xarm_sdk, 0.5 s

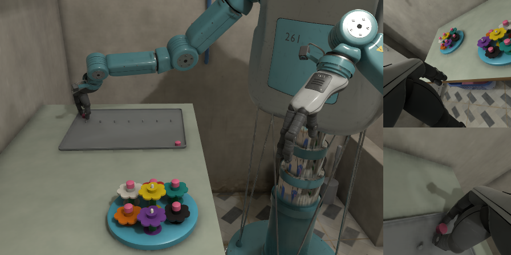R 414 -664 799, 0 0 -100, -2 -100 0, 12, tips 16 27 125, 15 66 125, 6 43 74. L 388 132 990, 0 0 -100, -100 0 0, 96, tips 15 12 123, 21 -106 124, 4 -106 125. Base. Camera 931 357 1290, -65 -61 -44, -69 72 2
right.set_servo_cartesian([414.0, -664.3, 799.1, -179.8, -0.1, -1.4])
right.set_gripper_position(109)
right.move_thumb(15.6, 27.5, 124.5)
right.move_index(15.4, 66.1, 125.3)
right.move_middle(6.4, 43.4, 74.0)
left.set_servo_cartesian([388.1, 131.7, 990.5, 179.9, 0.0, -89.9])
left.set_gripper_position(850)
left.move_thumb(15.2, 12.0, 123.1)
left.move_index(21.2, -105.7, 124.2)
left.move_middle(4.1, -106.2, 125.3)
base.move(0.0, 0.0, 0.0)

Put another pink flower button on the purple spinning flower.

right.set_servo_cartesian([414.0, -664.3, 799.2, -179.8, -0.1, -1.4])
right.set_gripper_position(0)
right.move_thumb(14.6, 34.9, 124.5)
right.move_index(15.4, 59.3, 125.3)
right.move_middle(6.1, 44.1, 74.5)
base.move(0.0, -0.1, 0.0)
